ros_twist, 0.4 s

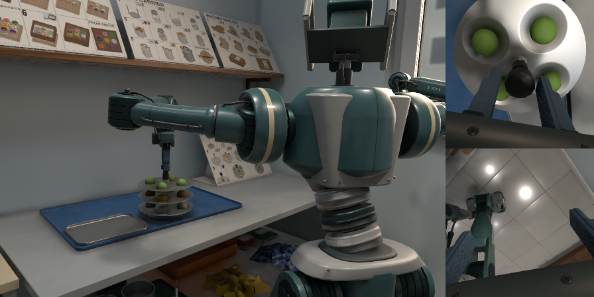R 269 -382 271, 0 0 -100, 0 -100 0, 110. L 439 393 179, 0 0 -100, -100 -1 0, 40. Base. Camera -722 510 419, 95 -26 -15, -26 -97 2

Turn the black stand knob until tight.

right_twist: {linear: {x: 0.000, y: 0.000, z: 0.000}, angular: {x: 0.00, y: 0.00, z: 0.00}}
right_gripper: {position: 0.110}
left_twist: {linear: {x: 0.000, y: 0.000, z: 0.000}, angular: {x: 0.00, y: 0.00, z: 1.99}}
left_gripper: {position: 0.040}
cmd_vel: {linear: {x: 0.000, y: 0.000}, angular: {z: 0.000}}
